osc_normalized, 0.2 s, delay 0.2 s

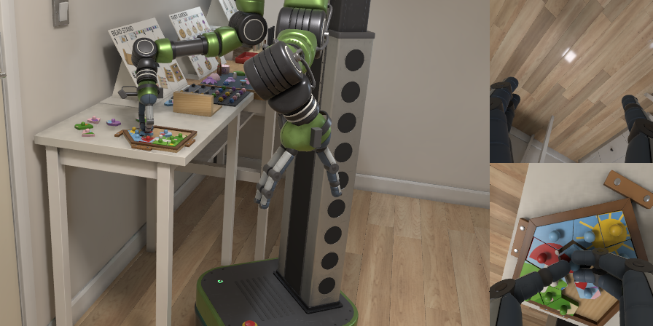R 414 -128 29, 1 7 -100, -10 -99 -7, 1, tips 0 -10 129, 12 9 130, -12 9 130. L 342 703 170, 0 0 -100, -100 0 0, 126, tips 0 75 145, 12 -74 147, -12 -74 147. Base. Camera 831 1564 589, -38 -86 -35, -92 38 6

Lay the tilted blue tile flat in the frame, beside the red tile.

[0.000, 0.000, 0.000, 0.000, 0.000, 0.000, 0.99, 0.000, 0.000, 0.000, 0.000, 0.000, 0.000, 0.000, 0.000, 0.000, 0.000, 0.000, 0.000, 0.000, 0.000, 0.000, -1.00, 0.000, 0.000, 0.000, 0.000, 0.000, 0.000, 0.000, 0.000, 0.000, 0.000, 0.000, 0.000]
